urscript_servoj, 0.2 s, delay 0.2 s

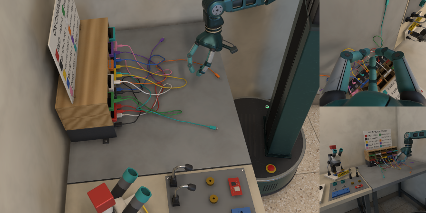R joints -23 -19 107 7 -90 -31, 292 173 119, 33 60 -73, 48 56 68, 15, tips 0 -16 152, 14 8 152, -14 8 152. Torso joints 835. Base. Camera 245 1081 1058, 13 -61 -78, -99 -14 -6
servoj([-0.4096, -0.3229, 1.8754, 0.1153, -1.5659, -0.5455])
rq_move(228)
set_thumb([0.000, -0.016, 0.152])
set_index([0.014, 0.008, 0.152])
set_middle([-0.014, 0.008, 0.152])
set_torso([0.835])
set_base([0.000, 0.000, 0.0000])

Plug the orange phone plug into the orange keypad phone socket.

servoj([-0.4284, -0.2052, 1.6986, -0.1380, -1.8741, -0.7808])
set_base([0.000, 0.000, -0.0001])
